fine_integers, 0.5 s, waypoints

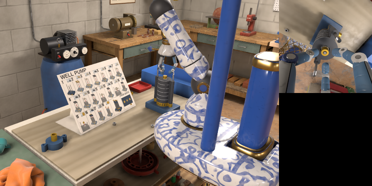R 419 -228 246, 0 -1 -100, 1 -100 1, 34, tips 0 -25 146, 22 12 146, -21 12 146. Base. Camera -420 961 737, 60 -70 -40, -75 -66 4
41865,-22815,24582,31359,84,-18,3398,0,-2541,14624,2158,1241,14611,-2135,1236,14614,0,0,0

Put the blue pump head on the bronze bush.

42883,-17022,30011,31328,1957,-36,8839,0,-5231,14635,4536,2607,14623,-4548,2596,14627,-12,21,0
